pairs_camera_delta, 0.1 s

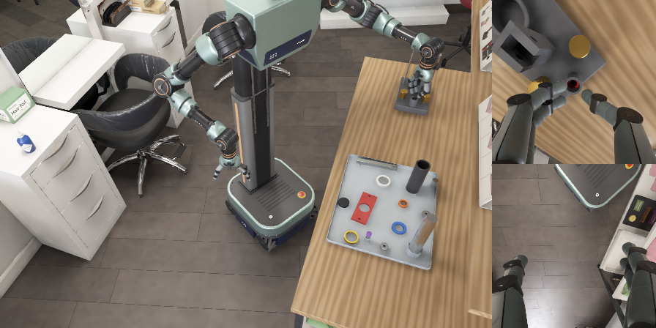R -59 56 1672, 6 64 76, 100 -1 -7, 126, tips 0 -75 146, 12 74 147, -12 74 147. L 774 -323 1747, 8 61 79, 37 71 -60, 20, tips 0 19 145, 12 -18 147, -12 -18 146. Base. Camera 2129, -6 -64 -77

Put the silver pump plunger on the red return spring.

R: position x=+0 y=+0 z=+0 thumb thumb_x=+0 thumb_y=+0 thumb_z=+0 index index_x=+0 index_y=+0 index_z=+0 middle middle_x=+0 middle_y=+0 middle_z=+0 | L: position x=-5 y=+0 z=-15 rotation rx=-1.4 ry=-2.3 rz=-2.1 grip=+6 thumb thumb_x=+0 thumb_y=+3 thumb_z=+0 index index_x=+0 index_y=-3 index_z=+0 middle middle_x=+0 middle_y=-3 middle_z=+0 | base forward=+0 left=+0 turn_left=+0.0
